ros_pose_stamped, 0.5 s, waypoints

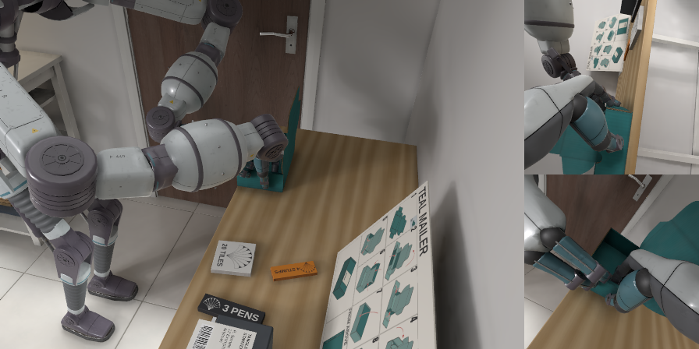R 715 23 836, 0 0 -100, -1 100 0, 6, tips 22 48 152, 30 74 154, 6 74 155. L 625 41 851, 68 42 -60, -69 64 -34, 73, tips 21 -12 153, 30 -105 155, 3 -106 155. Base. Camera 938 -922 1593, -19 77 -60, 97 25 2
right_pose: {position: {x: 0.7146, y: 0.0228, z: 0.8356}, orientation: {x: 0.007, y: -1.000, z: -0.001, w: 0.000}}
right_gripper: {position: 0.0060}
right_thumb: {thumb_x: 0.0215, thumb_y: 0.0477, thumb_z: 0.1520}
right_index: {index_x: 0.0301, index_y: 0.0739, index_z: 0.1543}
right_middle: {middle_x: 0.0057, middle_y: 0.0744, middle_z: 0.1547}
left_pose: {position: {x: 0.6248, y: 0.0406, z: 0.8509}, orientation: {x: -0.425, y: 0.788, z: 0.025, w: 0.444}}
left_gripper: {position: 0.0732}
left_thumb: {thumb_x: 0.0211, thumb_y: -0.0116, thumb_z: 0.1530}
left_index: {index_x: 0.0297, index_y: -0.1045, index_z: 0.1545}
left_middle: {middle_x: 0.0027, middle_y: -0.1060, middle_z: 0.1547}
base: {forward: 0.0000, left: 0.0000, turn_left: 0.000}

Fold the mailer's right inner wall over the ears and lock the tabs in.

right_pose: {position: {x: 0.7152, y: 0.0232, z: 0.8348}, orientation: {x: 0.007, y: -1.000, z: -0.001, w: 0.002}}
right_gripper: {position: 0.0043}
right_thumb: {thumb_x: 0.0223, thumb_y: 0.0474, thumb_z: 0.1525}
right_index: {index_x: 0.0301, index_y: 0.0729, index_z: 0.1543}
right_middle: {middle_x: 0.0057, middle_y: 0.0724, middle_z: 0.1538}
left_pose: {position: {x: 0.6268, y: 0.0450, z: 0.8265}, orientation: {x: -0.422, y: 0.797, z: 0.040, w: 0.430}}
left_gripper: {position: 0.0607}
left_thumb: {thumb_x: 0.0212, thumb_y: -0.0117, thumb_z: 0.1531}
left_index: {index_x: 0.0301, index_y: -0.1031, index_z: 0.1544}
left_middle: {middle_x: 0.0095, middle_y: -0.0991, middle_z: 0.1556}
base: {forward: -0.0001, left: 0.0000, turn_left: 0.000}
